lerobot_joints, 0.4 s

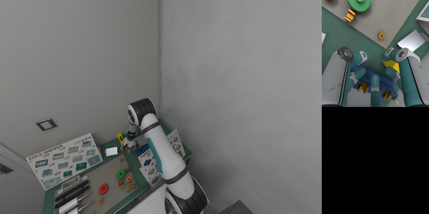R joints -2 49 102 39 25 -16, 621 85 170, 14 27 -95, 95 -30 6, 42, tips 0 -29 147, 27 -9 146, 17 24 147, -17 23 146, -28 -9 146. Torso joints 872. Base. Camera 16 139 1033, 67 -44 -60, -55 -83 0
{"j1.pos": -1.7, "j2.pos": 48.5, "j3.pos": 102.1, "j4.pos": 39.2, "j5.pos": 25.3, "j6.pos": -16.5, "grip.pos": 27, "thumb_x.pos": 0.0, "thumb_y.pos": -29.3, "thumb_z.pos": 146.5, "index_x.pos": 27.3, "index_y.pos": -9.0, "index_z.pos": 146.3, "middle_x.pos": 17.2, "middle_y.pos": 23.9, "middle_z.pos": 146.8, "ring_x.pos": -17.1, "ring_y.pos": 23.1, "ring_z.pos": 146.4, "little_x.pos": -27.6, "little_y.pos": -8.6, "little_z.pos": 146.3, "t1.pos": 872.2, "forward.pos": 0.0, "left.pos": 0.0, "turn_left.pos": 0.0}

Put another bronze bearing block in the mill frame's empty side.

{"j1.pos": -8.8, "j2.pos": 41.8, "j3.pos": 118.3, "j4.pos": 67.2, "j5.pos": 15.6, "j6.pos": -38.2, "grip.pos": 27, "thumb_x.pos": 0.0, "thumb_y.pos": -29.5, "thumb_z.pos": 146.6, "index_x.pos": 27.3, "index_y.pos": -9.4, "index_z.pos": 146.3, "middle_x.pos": 17.1, "middle_y.pos": 23.7, "middle_z.pos": 146.1, "ring_x.pos": -17.3, "ring_y.pos": 23.1, "ring_z.pos": 146.4, "little_x.pos": -27.7, "little_y.pos": -8.5, "little_z.pos": 146.2, "t1.pos": 872.2, "forward.pos": 0.0, "left.pos": 0.1, "turn_left.pos": 0.0}
